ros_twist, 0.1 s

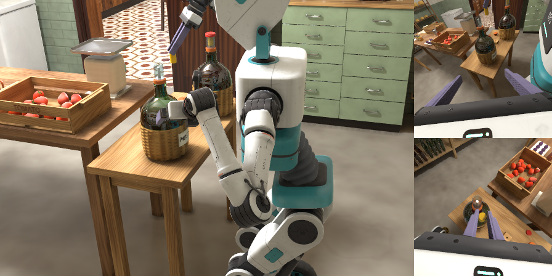R 447 -239 1139, 51 25 -82, 44 -90 0, 24. L 297 215 1060, 43 -71 -55, -88 -45 -11, 128. Base. Camera -104 1563 1693, 21 -87 -45, -98 -21 -5

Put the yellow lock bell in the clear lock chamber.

right_twist: {linear: {x: -0.001, y: 0.080, z: 0.077}, angular: {x: -0.03, y: 0.00, z: -0.17}}
right_gripper: {position: 0.015}
left_twist: {linear: {x: 0.000, y: 0.000, z: 0.000}, angular: {x: 0.00, y: 0.00, z: 0.00}}
left_gripper: {position: 0.128}
cmd_vel: {linear: {x: 0.000, y: 0.000}, angular: {z: 0.00}}
